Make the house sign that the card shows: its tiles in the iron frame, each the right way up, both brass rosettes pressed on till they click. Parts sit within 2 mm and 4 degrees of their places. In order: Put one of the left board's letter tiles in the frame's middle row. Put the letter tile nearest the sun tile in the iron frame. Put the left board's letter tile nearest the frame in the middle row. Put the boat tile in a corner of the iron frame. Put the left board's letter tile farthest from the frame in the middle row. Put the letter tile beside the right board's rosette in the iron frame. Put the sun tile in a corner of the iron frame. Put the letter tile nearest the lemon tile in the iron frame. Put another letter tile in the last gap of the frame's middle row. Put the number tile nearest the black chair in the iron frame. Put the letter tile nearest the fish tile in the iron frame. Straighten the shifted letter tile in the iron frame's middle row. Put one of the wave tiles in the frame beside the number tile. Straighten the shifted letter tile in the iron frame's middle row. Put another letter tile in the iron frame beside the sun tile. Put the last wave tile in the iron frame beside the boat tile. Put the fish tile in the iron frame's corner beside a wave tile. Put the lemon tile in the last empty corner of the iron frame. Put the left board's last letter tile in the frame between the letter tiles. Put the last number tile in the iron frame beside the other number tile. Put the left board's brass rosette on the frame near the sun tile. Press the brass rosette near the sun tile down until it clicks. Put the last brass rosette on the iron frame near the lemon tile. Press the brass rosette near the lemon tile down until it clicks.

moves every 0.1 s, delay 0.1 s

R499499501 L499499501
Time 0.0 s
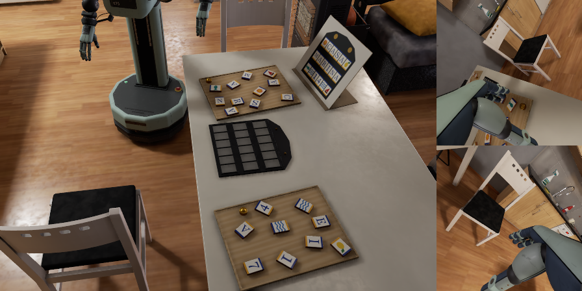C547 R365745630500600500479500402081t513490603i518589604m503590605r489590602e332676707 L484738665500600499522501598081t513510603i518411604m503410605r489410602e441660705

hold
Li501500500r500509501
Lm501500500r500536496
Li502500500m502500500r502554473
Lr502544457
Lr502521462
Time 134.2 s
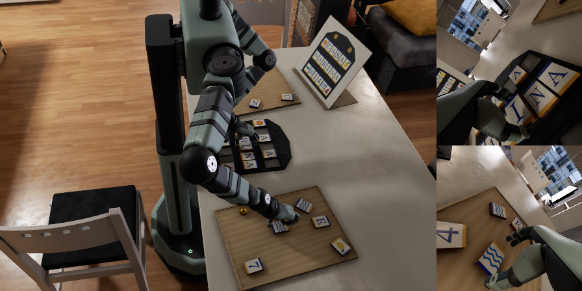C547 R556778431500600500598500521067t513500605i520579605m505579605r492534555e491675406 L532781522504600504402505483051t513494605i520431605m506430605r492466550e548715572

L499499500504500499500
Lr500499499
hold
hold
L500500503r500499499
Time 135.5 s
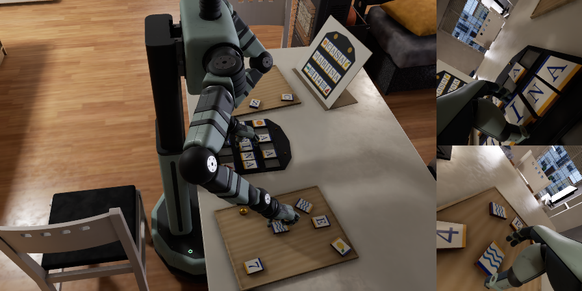C547 R556778431500600500598500521067t513500605i520579605m505579605r492534555e491675406 L532783523506599511402508483051t513494605i520431605m506430605r492464547e545718573

L498501498499500501500
L498501499497500502500
L498502501494500503500
L500501502493500503500
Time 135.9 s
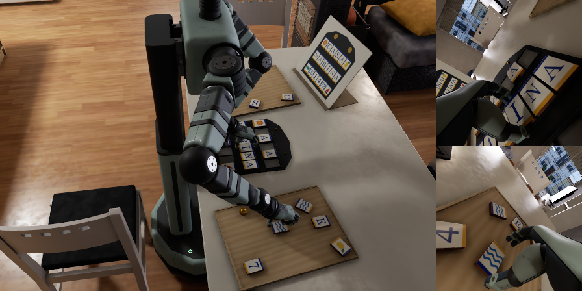C547 R556778431500600500598500521067t513500605i520579605m505579605r492534555e491675406 L532784523504600508402505483051t513494605i520431605m505430605r492464547e544719573

L500501502494500503500
L500500501496500502500
hold
hold
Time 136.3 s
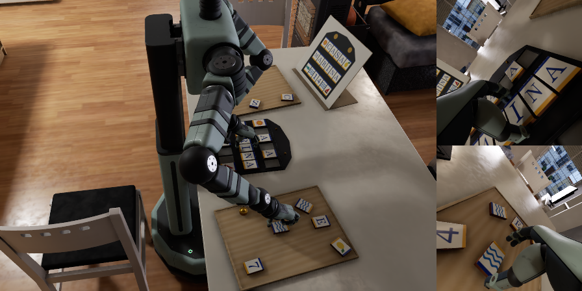C547 R556778431500600500598500521067t513500605i520579605m505579605r492534555e491675406 L532785523500600501402501482051t513494605i520430605m505430605r492464547e546718577

R501506502 Lt501489500i500505500m500505499
R502512503 Lt500496500i500502500m500502500
R502514502 Lt500501500i500499500m500499500
R500512501t500501500i500498500m500498500 L499499501
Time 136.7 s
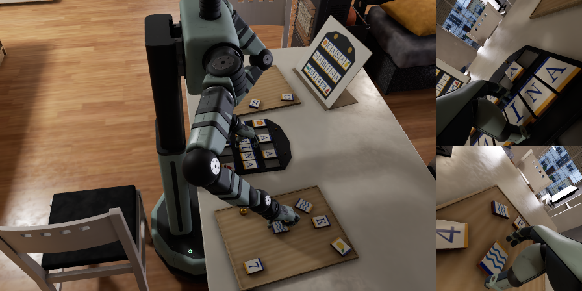C547 R557781432500600500598500521067t513500605i520579605m505579605r492534555e493677406 L532785523500600501402501482052t513495605i520430605m505430605r492464547e546718577

R499508500i499499500m500499500 L499494501i500499500m500499500
R499504500t500506500i499497500m500497500r500500499 L499488502t500501500i500499500m500499500
Rt500502500i500497500m500497500r500501500 L501485505500501500500t500503500i500497500m500497500
Rt500504500i500495500m500495500r500500501 L505485511t500507500i500492500m500492500r500501502
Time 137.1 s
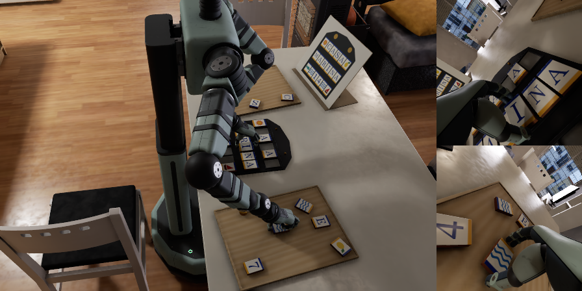C547 R557785431500600500598500521062t513503605i520577605m505577605r492534555e494680406 L532781523500600500402500483056t513497605i520429605m505428605r492464547e547717577

Rt500504500i500495500m500495500r500500501 L512487520500501500500t500504500r500501504
Ri500495500m500495500 L518490530500502500500t500501500r500502505
Rt500504500i500495500m500495500 L525495542500503500500r500501505
Rt500502500i500499500m500499500 L530498550500504500500r500501504
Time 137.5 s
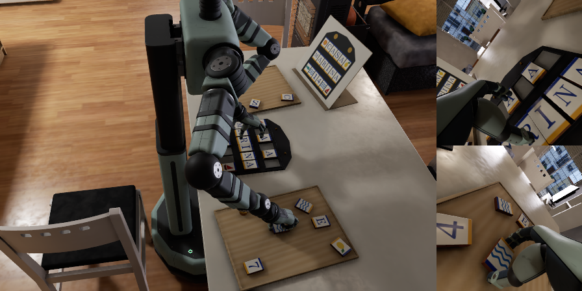C547 R557785431500600500598500521054t513505605i520572605m505572605r492534556e494680406 L538777532500600501401500485067t513501605i520421605m505421605r492466552e553711584

Rt500508500i500497500m500497500r500500498 L533499555500504500500
R499498501t500514499i500495500m500495499 L532499554500504501500r500500502
R499494501t500515499i500494500m500494499r500500497 L530499550500504501500
R499489501t501515499i499492500m500492499 L529500547499504500500
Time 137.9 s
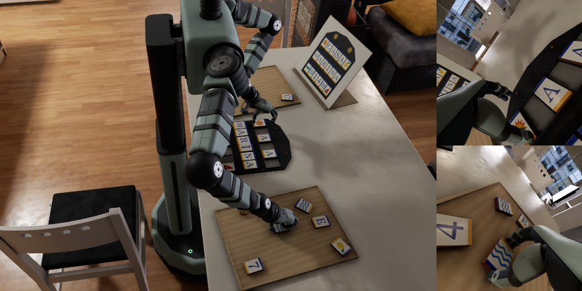C547 R557784431500600500598500521052t513507605i520571605m505572605r492534554e494680406 L553776555500600501400500491067t513500605i520421605m505421605r492467555e555700609

R498486503499498500500i499491500r500500498 L528500545499504499500e439497570
R496485507499495500500r500500498 L529500547499503499500e437494558
R493486513500490499500r500500498 L530500550500503500500e450485543
R489488522500482499500 L532500554500504501500e468477530
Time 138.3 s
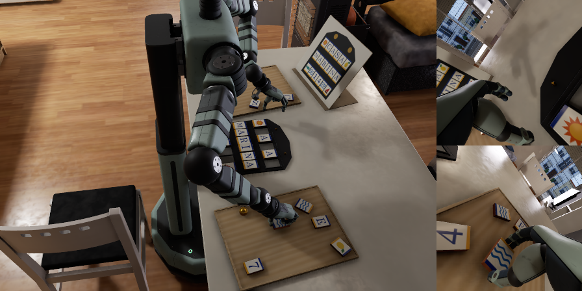C547 R556779433500600499597500526051t513507605i520571606m505571605r492534552e494676405 L566777574500600500400500497067t513500605i520421605m505421605r492466556e533697637

R485492533500474499500r500500498 L530500551500504501500e481476520
R480496544500465499500 L527502546500503500500
R477499550500460499500e529498496 L521503537499502500500
R475499552500458499500r500501498 L516504527500502500500
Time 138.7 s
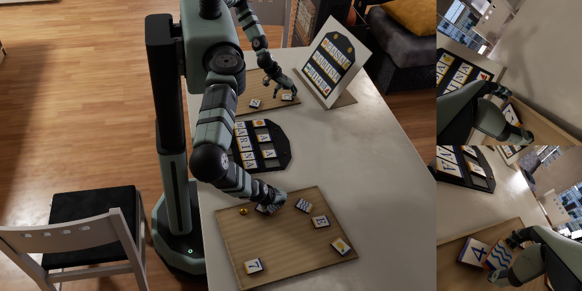C547 R549776449502600500577499563051t513507605i520571606m505571605r492534549e498672404 L578777594500600500400500502067t513500605i520421605m505421605r492466556e523688647

R476499551500459499500 L511503518
R477499546501463499500 L506503510500501500500
R480500542501465499500e584499516 L503502505
R478500544501463499500r500501499e580507527 L501501502
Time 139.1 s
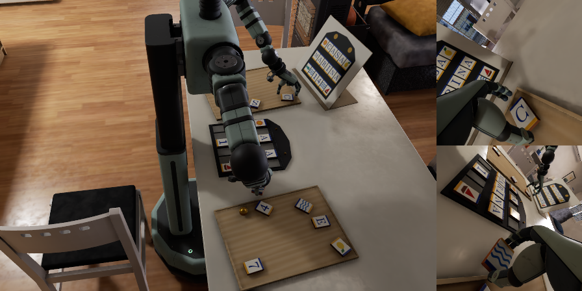C547 R540776469503600501531498595051t513507605i520571606m505571605r492535548e522671404 L583779601500600500400500504067t513500605i520421605m505421605r492466556e523686648

R475500551501460499500
R475499552501459499500
R475499553502458499500
R475499553502458499500
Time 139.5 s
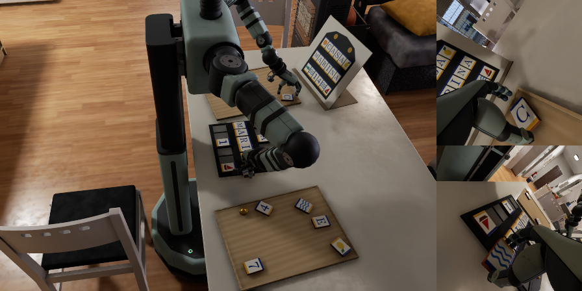C547 R531776490503600504473497596051t513507605i520571606m505571605r492536547e554676419 L583779601500600500400500504067t513500605i520421605m505421605r492466556e523686648

R475499552502458500500
R475499552502457500500e543511594
R475499551501458500500e529506599
R475498552501458500500e515502604
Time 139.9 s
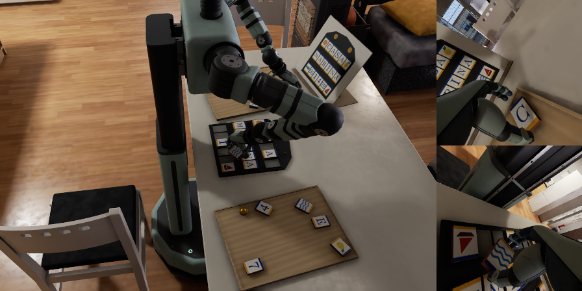C547 R521776512500600508422495562051t513507605i520571606m505571605r492536547e577682453 L583779601500600500400500504067t513500605i520421605m505421605r492466556e523686648

R476499552502458500500 L499499500
R477501546502462501500
R480502539501468501500e482500570
R485504529501475501500e481504550
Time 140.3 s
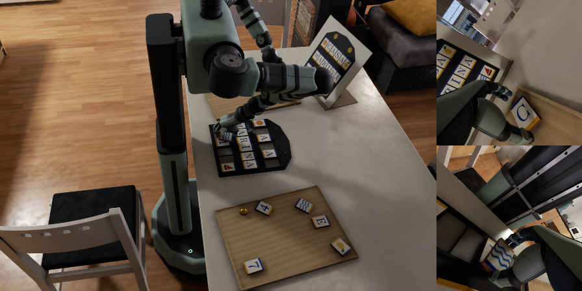C547 R512777533494599508401494510051t513507605i520571606m505571605r492536547e579682494 L583779602500600500400500504067t513500605i520421605m505421605r492466556e522686648

R489507521501482500500
R493507512501489500500
R496505507500494500500
R498504503
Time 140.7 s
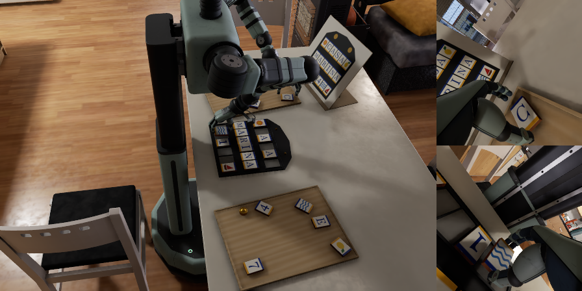C547 R508779541492599508401493486051t513507605i520571606m505571605r492536547e572684511 L583779602500600500400500504067t513500605i520421605m505421605r492466556e523686648

hold
R499501499501500500500 L499499499
hold
hold
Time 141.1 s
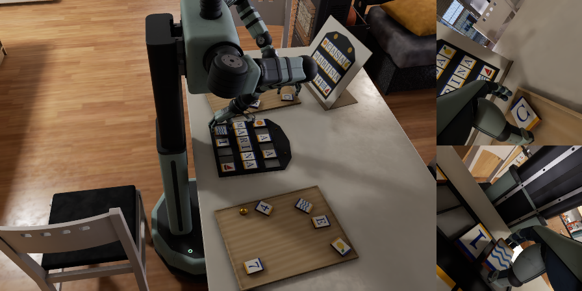C547 R508780542492599508401493485051t513507605i520571606m505571605r492536547e571684513 L583779602500600500400500504067t513500605i520421605m505421605r492466556e523686648

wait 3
R500500497 L500499498
hold
hold
L499499499
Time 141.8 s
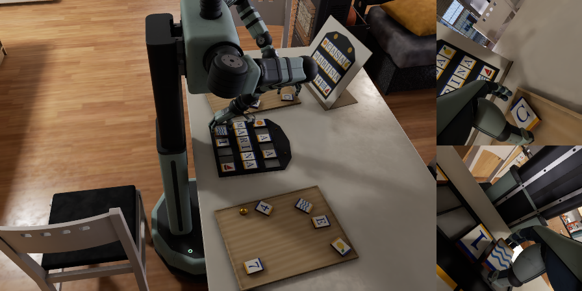C547 R508780541492599508401493485051t513507605i520571606m505571605r492536547e571685512 L583779601500600500400500504067t513500605i520421605m505421605r492466556e523686648

hold
hold
R499502500498499500500
R499505500497499500500
R499507500
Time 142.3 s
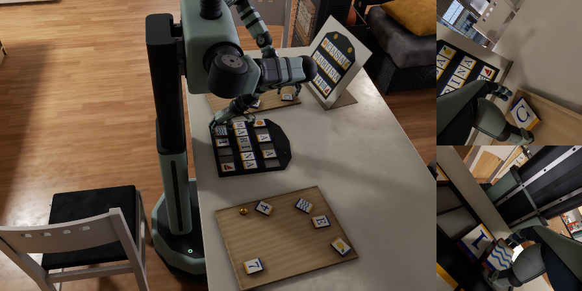C547 R508781541492599506402493484051t513507605i520571606m505571605r492536547e571685513 L583779601500600500400500504067t513500605i520421605m505421605r492466556e523686648

R500507500
R499505499
R499504499
R500502498
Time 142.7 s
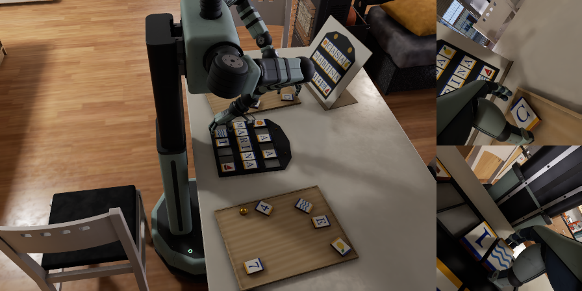C547 R508784542491600505402492484051t513507605i520571606m505571605r492536547e570687514 L583779601500600500400500504067t513500605i520421605m505421605r492466556e523686648

R502501497500500499500
R501501498498500497500e499501500
R500502500496500495500e495503505
R498502500495500494500
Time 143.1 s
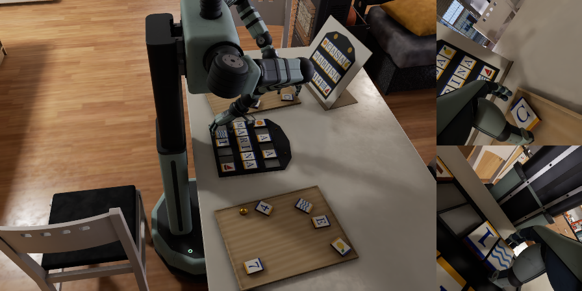C547 R508785541494600503401495484051t513507605i520571606m505571605r492536547e569687514 L583779601500600500400500504067t513500605i520421605m505421605r492466556e523686648

R498502500495500494500t501512499i500494499m500494499e494504506
Rt500505500i500498500m500498500
Rt499500500i500501500m500501500
Rt499500500
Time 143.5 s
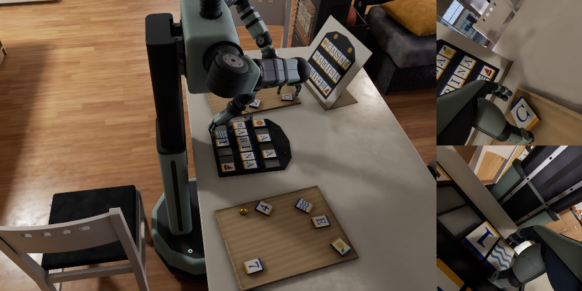C547 R508785541500600498401499485052t513506605i520571605m505571605r492536547e567689517 L583779601500600500400500504067t513500605i520421605m505421605r492466556e523686648

Rt500499500i500501500m500501500
R499500500i500501500m500501500
Rt501497500i500503500m500503500
Rt500496500i500505500m500505500
